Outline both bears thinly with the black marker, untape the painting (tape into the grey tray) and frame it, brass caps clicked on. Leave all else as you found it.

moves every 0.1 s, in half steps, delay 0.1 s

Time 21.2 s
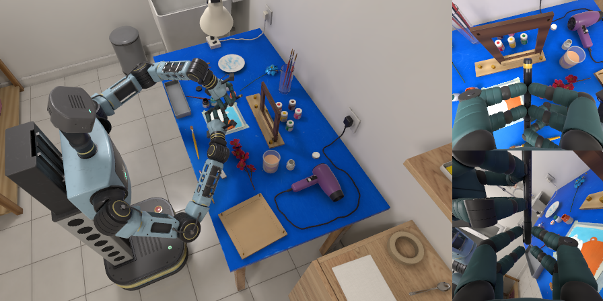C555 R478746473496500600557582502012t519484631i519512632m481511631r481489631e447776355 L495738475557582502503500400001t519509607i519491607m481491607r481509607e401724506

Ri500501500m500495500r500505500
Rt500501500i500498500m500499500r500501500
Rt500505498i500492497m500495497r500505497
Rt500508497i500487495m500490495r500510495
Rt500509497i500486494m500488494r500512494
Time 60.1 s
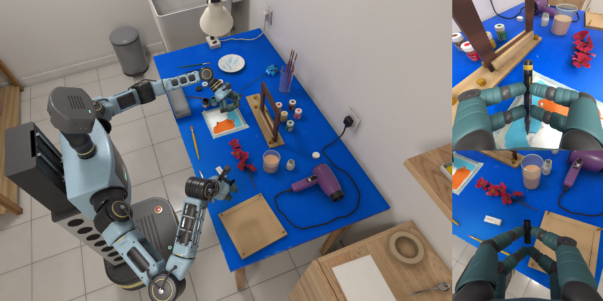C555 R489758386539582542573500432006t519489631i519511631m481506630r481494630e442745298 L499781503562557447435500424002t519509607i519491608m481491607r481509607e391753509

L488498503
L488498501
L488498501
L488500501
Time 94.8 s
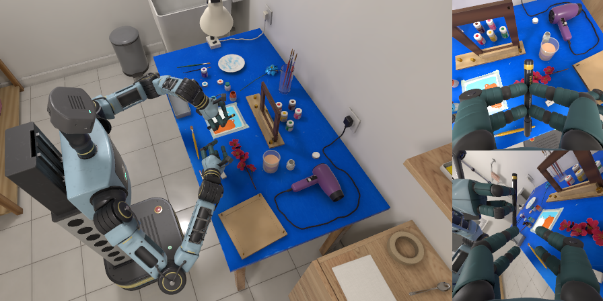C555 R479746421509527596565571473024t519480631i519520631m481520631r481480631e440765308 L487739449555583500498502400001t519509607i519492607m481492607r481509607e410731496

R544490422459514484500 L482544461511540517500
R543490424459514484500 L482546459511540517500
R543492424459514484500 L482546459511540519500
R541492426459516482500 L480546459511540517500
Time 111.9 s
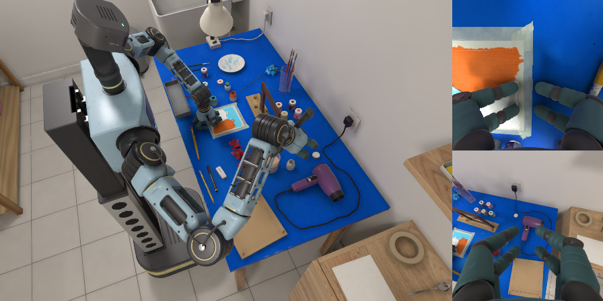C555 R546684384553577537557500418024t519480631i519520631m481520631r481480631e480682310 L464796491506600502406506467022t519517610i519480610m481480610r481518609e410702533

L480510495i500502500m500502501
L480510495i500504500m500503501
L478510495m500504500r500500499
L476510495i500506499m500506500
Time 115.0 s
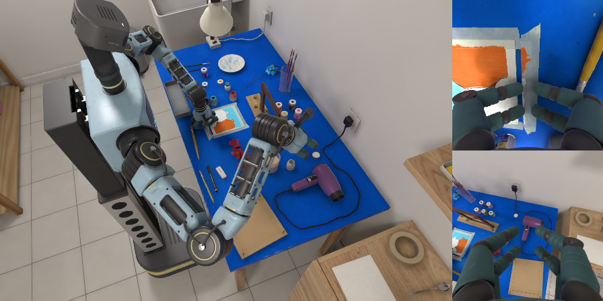C555 R546684384553577537557500418024t519480631i519520631m481520631r481480631e480682310 L461794491508600503406509466010t519514608i519488607m481489608r481512608e407701534

L500480500495500512500t500499500i500501500m500501500r500498500
L500474500495502514500t500499501i500499502m500498502r500501502
L500474500495502512500m500498501
Li500499501r500501501
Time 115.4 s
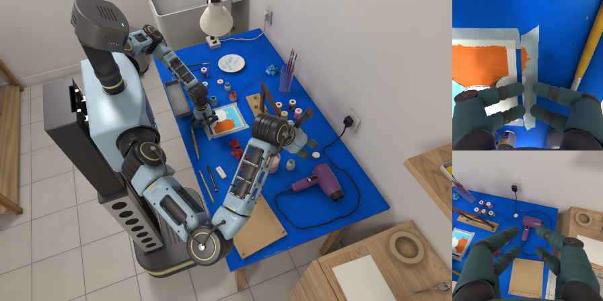C555 R546684384553577537557500418024t519480631i519520631m481520631r481480631e480682310 L461791491502600501406503467009t519513609i519488608m481489608r481512608e409700534

hold
hold
L498498500
hold
Lt500502500i500498500m500498500r500503500
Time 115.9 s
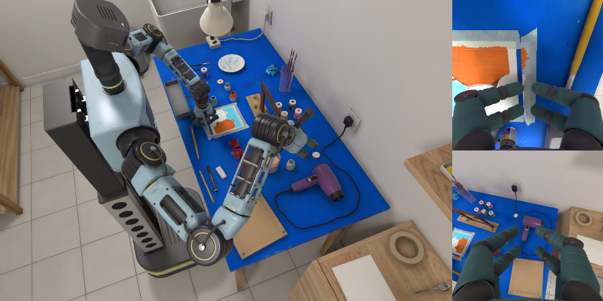C555 R546684384553577537557500418024t519480631i519520631m481520631r481480631e480682310 L461789491500600500406500467009t519512609i519487609m481487609r481512609e409699534

L493506512500498500500t500507500i500494500m500493500r500507500
L485514527i500494500m500494500
L478524539500496500500
L476528543
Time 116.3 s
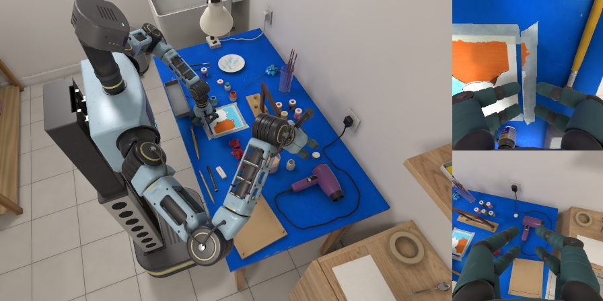C555 R546684384553577537557500418024t519480631i519520631m481520631r481480631e480682310 L459791494500600500406500466021t519519609i519482609m481482609r481518609e407699535

L480532535502498498500
L487534523502498496500
L494526510502500496500
L496516504502500496500
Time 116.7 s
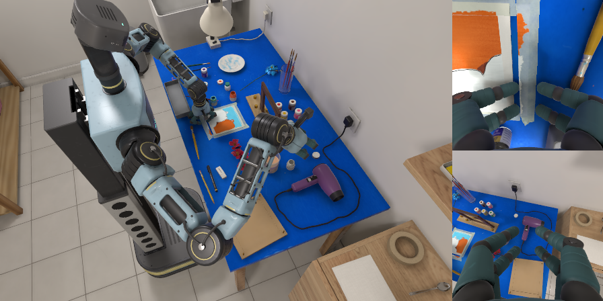C555 R546684384553577537557500418024t519480631i519520631m481520631r481480631e480682310 L457797498501600501406501465022t519519609i519481609m481481609r481519609e404699535

hold
hold
Lt500500501
hold
hold
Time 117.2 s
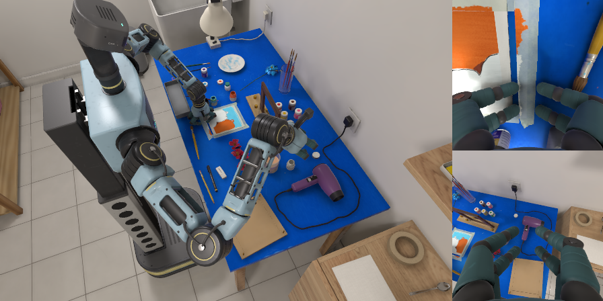C555 R546684384553577537557500418024t519480631i519520631m481520631r481480631e480682310 L457797498502600501406502465022t519519609i519481609m481481609r481519609e404699535

Lr500501501
L500502502m500499500r500501502
Lt500501502
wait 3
Lm500501500
hold
hold
L498502500
Lt500495501i500505500m500505500r500496501
Lt500495500r500495500
L500500502t500495500i500505500m500505500r500495500
Lt500499499i500502499m500502499r500498499
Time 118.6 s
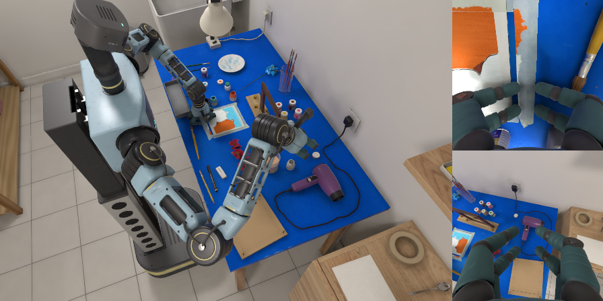C555 R546684384553577537557500418024t519480631i519520631m481520631r481480631e480682310 L457797498502600501406502465014t519515609i519485609m481485609r481515609e404699535

Lt500498499i500503498m500503498r500497498
Li500503498m500503498r500496498
hold
Lt500498499
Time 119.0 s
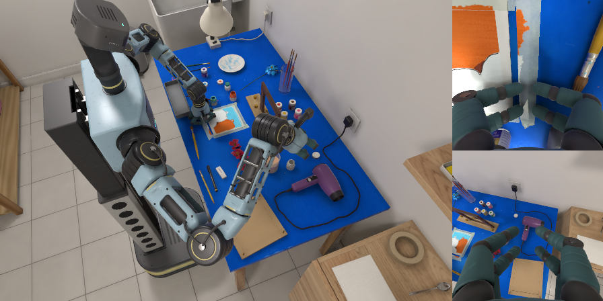C555 R546684384553577537557500418024t519480631i519520631m481520631r481480631e480682310 L457797499502600501406503465011t519514609i519486608m481486608r481514609e404699535

L498500500
L496500502
L492500506
L490500510
L487500511
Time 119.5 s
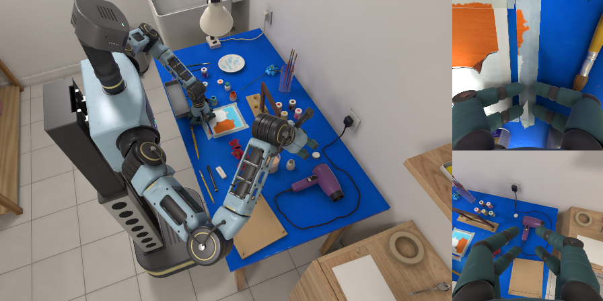C555 R546684384553577537557500418024t519480631i519520631m481520631r481480631e480682310 L456797499502600501406503465011t519514609i519486608m481486608r481514609e403699535

L488500509
L488500509
L488500509
L488500509
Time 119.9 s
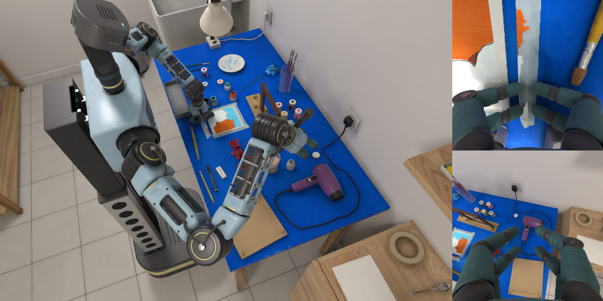C555 R546684384553577537557500418024t519480631i519520631m481520631r481480631e480682310 L454797501503600501406503465011t519514609i519486608m481486608r481514609e402698536

L490498508502500492500
L492498504507500482500
L494498502511500472500
L494498498513500467500
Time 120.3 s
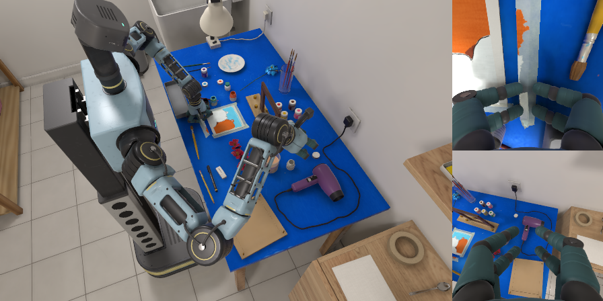C555 R546684384553577537557500418024t519480631i519520631m481520631r481480631e480682310 L453797502510599504407511465011t519514609i519486608m481486608r481514609e398697537

L494496498514500463500
L496496498514500461500
L496496500512500464500
L498494498509500470500
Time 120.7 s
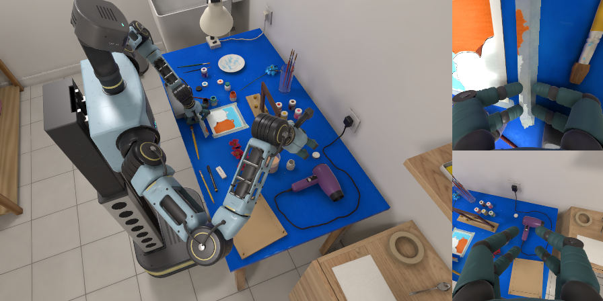C555 R546684384553577537557500418024t519480631i519520631m481520631r481480631e480682310 L453796502530595512411532467011t519513608i519486608m481486608r481513608e393697537

L498494498505500484500
L500494498500500498500
L500492500498500510500
L500490500495500518500
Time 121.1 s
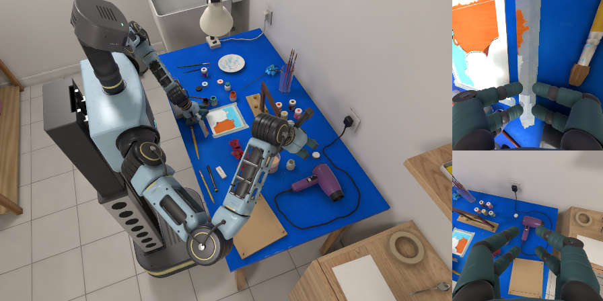C555 R546684384553577537557500418024t519480631i519520631m481520631r481480631e480682310 L454795502535593513413537467011t519513609i519486608m481486608r481513609e391696537

L500488500491500526500
L500486502489500530500
L500482502487500533500
L500480500487500533500
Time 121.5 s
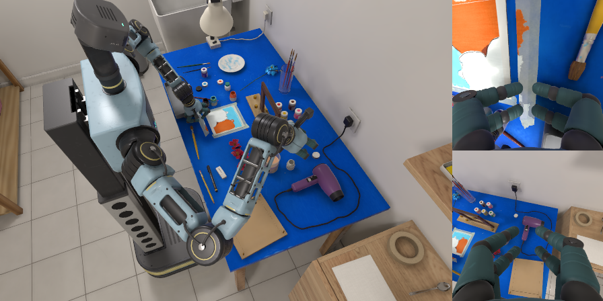C555 R546684384553577537557500418024t519480631i519520631m481520631r481480631e480682310 L453793502520598508409522466011t519513609i519486608m481486608r481513609e394695537

L500476498486500535500
L500476498488500534500
L500480498491500524500
hold
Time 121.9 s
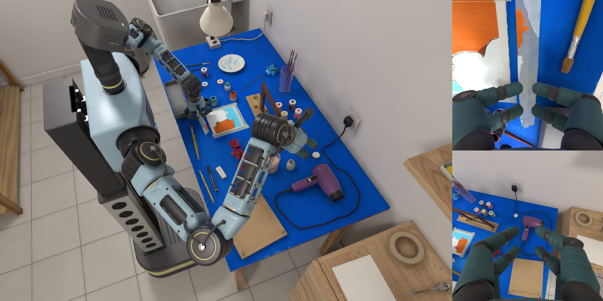C555 R546684384553577537557500418024t519480631i519520631m481520631r481480631e480682310 L453790502502600501406502465011t519513609i519486608m481486608r481513609e398694538

hold
hold
hold
hold
L481470519
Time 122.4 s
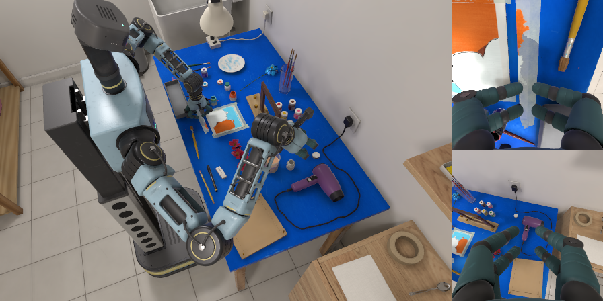C555 R546684384553577537557500418024t519480631i519520631m481520631r481480631e480682310 L453789502500600500406500465011t519513609i519486608m481486608r481513609e398694538

L464440540
L447422560
L439424569
L433436577
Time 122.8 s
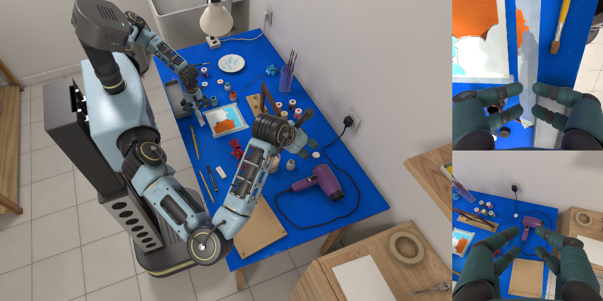C555 R546684384553577537557500418024t519480631i519520631m481520631r481480631e480682310 L446779510501600500406501465011t519513609i519486608m481486608r481513609e388684540

L428452585500502502500
L424470591
L422488593
L422504593
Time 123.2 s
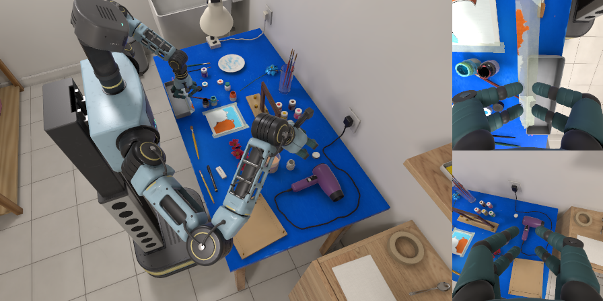C555 R546684384553577537557500418024t519480631i519520631m481520631r481480631e480682310 L435773524500600500406500466011t519513609i519486608m481486608r481513609e375672538

L424514589e457466484
L432524579e467482487
L443530568e478492491
L456536550e494500498
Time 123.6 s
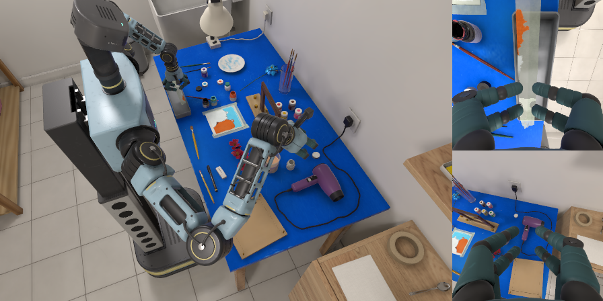C555 R546684384553577537557500418024t519480631i519520631m481520631r481480631e480682311 L423776538500600500406500466011t519513609i519486608m481486608r481513609e368668536

L468536535
L481528519
hold
hold
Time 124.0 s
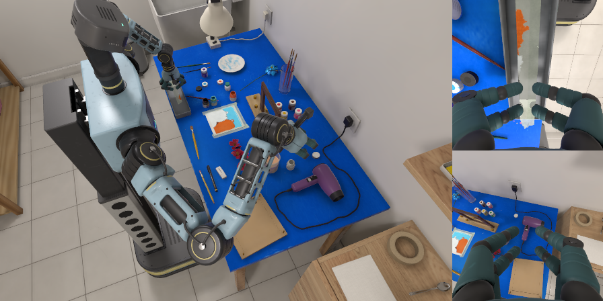C555 R546684384553577537557500418024t519480631i519520631m481520631r481480631e480683311 L420781543500600500406500466011t519513609i519486608m481486608r481513609e369669536

hold
hold
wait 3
L500518500
L500536500500502498500
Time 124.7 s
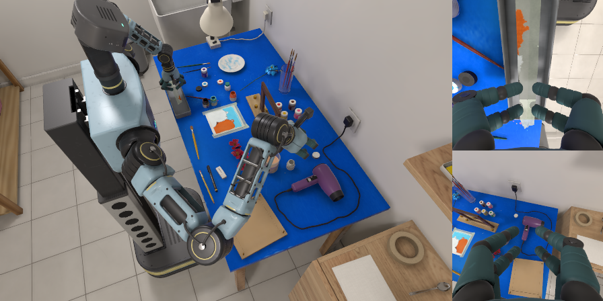C555 R546684384553577537557500418024t519480631i519520631m481520631r481480631e480683311 L420782543500600500406500466011t519513609i519486608m481486608r481513609e370669536

L500546500
L500542498
L498528498500500500500t500501499i500500499m500500499r500500499
Lt500505500i500495500m500496500r500505500
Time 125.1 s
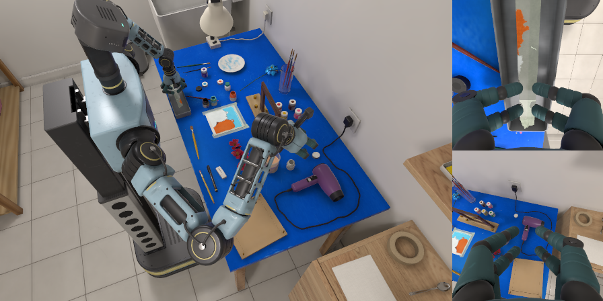C555 R546684384553577536557500418024t519480631i519520631m481520631r481480631e480683311 L420789543500600500406500466011t519513608i519486608m481486608r481513608e373673538

Lt500508501i500492501m500492501r500508501
Lt500507501i500492501m500492501r500508501
Li500493501m500493501
Lt500502500m500495500
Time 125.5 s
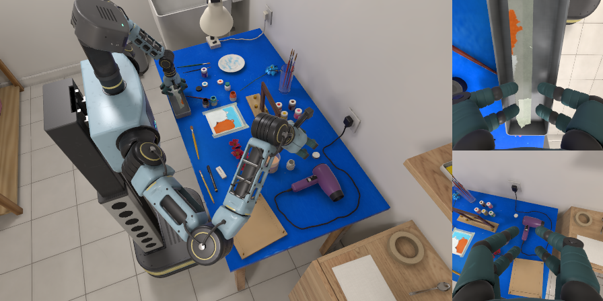C555 R546684384553577536557500418024t519480631i519520631m481520631r481480631e480683311 L420789543500600500406500466027t519521609i519478609m481479609r481521609e373673538

Li500497500m500496500
hold
Lm500499500
hold
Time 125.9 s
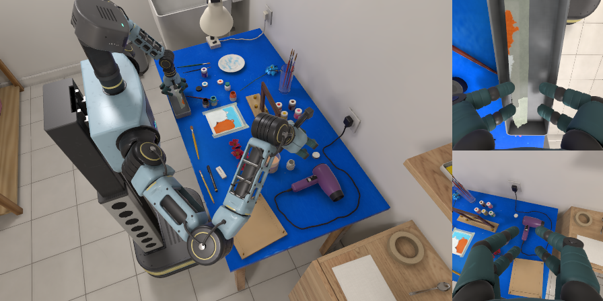C555 R546684384553577537557500418024t519480631i519520631m481520631r481480631e480683311 L420789543500600500406500466030t519522609i519476609m481475609r481522609e373673538

Li500501500m500501500
hold
Li500502500m500502500
Lm500502500
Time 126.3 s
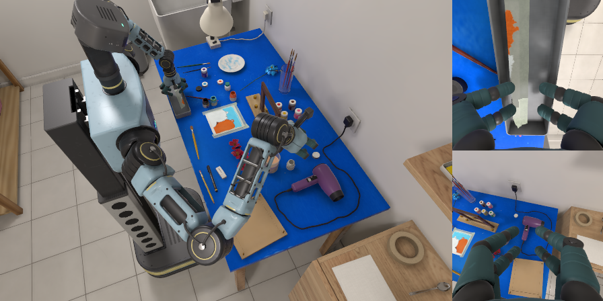C555 R546684384553577536557500418024t519480631i519520631m481520631r481480631e480683311 L420789543500600500406500466030t519522609i519476609m481476609r481522609e373673538

Li500502500m500502500
hold
Lt500503501i500498501m500498501r500503501
L498498500t500504502i500495502m500496503r500504502
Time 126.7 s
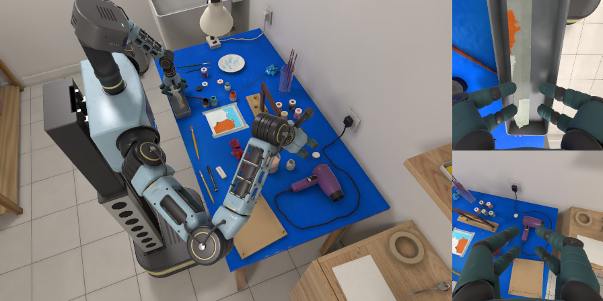C555 R546684384553577536557500418024t519480631i519520631m481520631r481480631e480683311 L420789543500600500406500466029t519523609i519478609m481478609r481522609e373673538

L498494500i500494502m500495503
Lt500502501m500496502
Li500497501m500497501
Lr500501500
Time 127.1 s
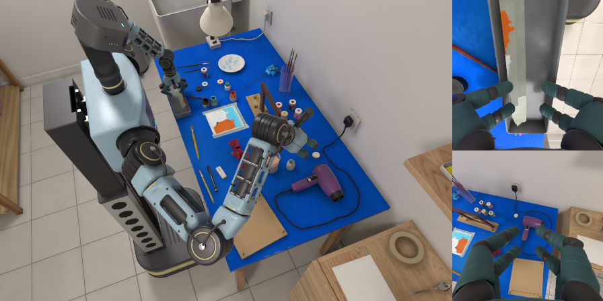C555 R546684384553577537557500418024t519480631i519520631m481520631r481480631e480683311 L420789543500600500406500466037t519526611i519473611m481473612r481526611e373673538

Lm500498500
Li500500499m500500499
Li500501499m500501499
L500492498500498500500t500493498i500507497m500507497r500493498
L502478498500490500500t500499499i500502499m500502499r500498499
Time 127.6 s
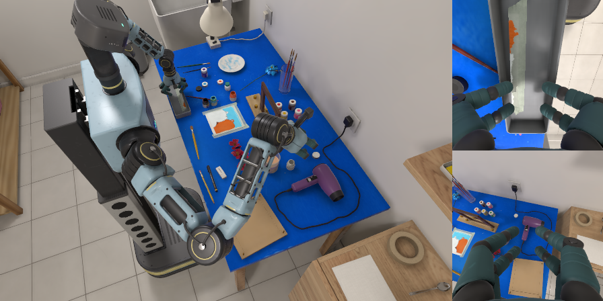C555 R546684384553577536557500418024t519480631i519520631m481520631r481480631e480683311 L420788543500600500406500466034t519525611i519474610m481474611r481525611e373673538

L510462500500482500500t500499499i500503499m500503499r500497498
L522452505498474500500t500495499i500505499m500505499r500496499
L540448510498468500500t500494499i500506499m500506499r500494499
L563448515498460500500t500498499i500501499m500501499r500499499
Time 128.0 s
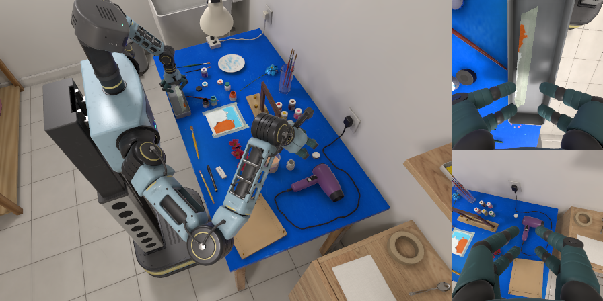C555 R546684384553577536557500418024t519480631i519520631m481520631r481480631e480683311 L423782544500600499411500455024t519519609i519480609m481479609r481520609e371671537

L583452520498456500500t500498499i500504498m500504498r500496498
L595458522498452502500t500499500i500501500m500501500r500499500
L599466522498452502500t500497499i500504499m500504498r500496499
L599474522498452500500m500503499
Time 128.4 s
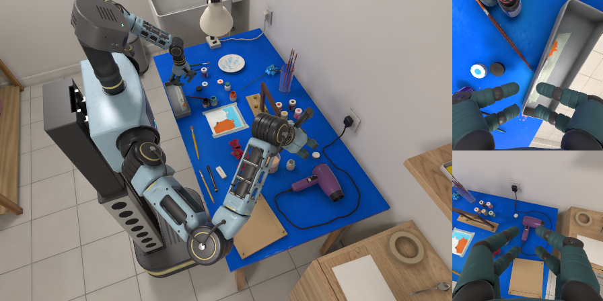C555 R546684384553577536557500418024t519480631i519520631m481520631r481480631e480683311 L437775547499600498426498433020t519518609i519482608m481482608r481518608e377674539

L597484520500452500500t500500501i500500501m500501501r500500501
L593490516500452500500t500501501
L590494506500452500500i500499501m500499501e574530507
L584496494498452500500e568526503
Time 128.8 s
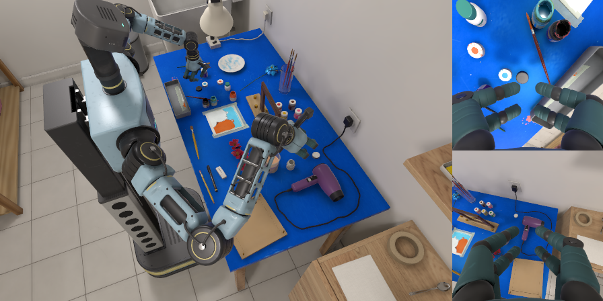C555 R546684384553577536557500418024t519480631i519520631m481520631r481480631e480683311 L453773550499600497447497415019t519518609i519483609m481483609r481517609e387681541

L577498479500452500500
L568500463500452500500
L562500447500452500500
L559502437498452500500
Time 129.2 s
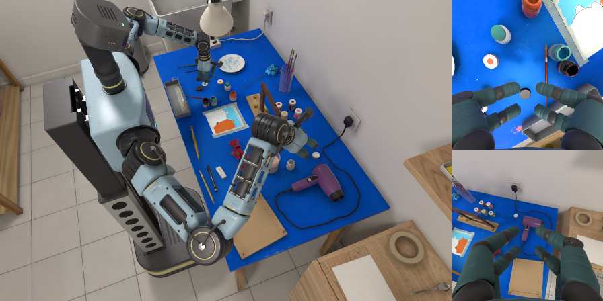C555 R546684384553577536557500418024t519480631i519520631m481520631r481480631e480682310 L466773545500600496472496404019t519518609i519483609m481483609r481517609e397684540

L557508430498452500500
L555514430498452500500
L553522428498452500500
L553528428498452500500
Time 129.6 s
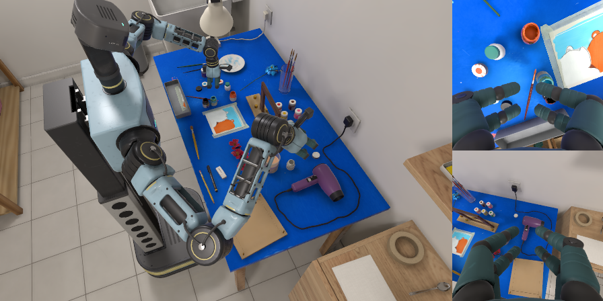C555 R546684384553577536557500418024t519480631i519520631m481520631r481480631e480682310 L475775534500600495499495400019t519518609i519483609m481483609r481517609e405689539

L551534430498454500500
L547538436498458500500
L541540444498462500500
L532542457500470500500
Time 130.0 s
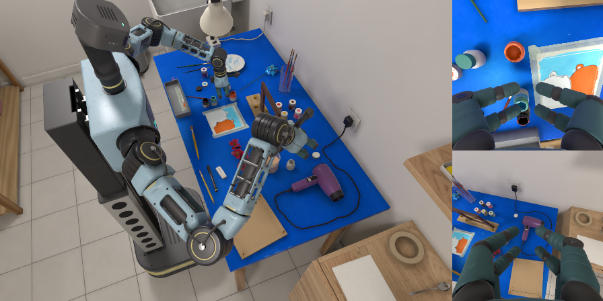C555 R546684384553577536557500418024t519480631i519520631m481520631r481480631e480682310 L484781523501600494524494403019t519518609i519483609m481483609r481517609e413694535

L521536469500480500500e533518481
L511524482500488498500
hold
hold
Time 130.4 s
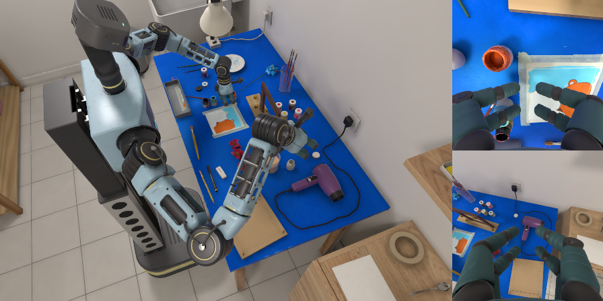C555 R546684384553577537557500418024t519480631i519520631m481520631r481480631e479682310 L487786519502600494533494406019t519518609i519483609m481483609r481517609e417697533

hold
hold
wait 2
L498516502
L496534504
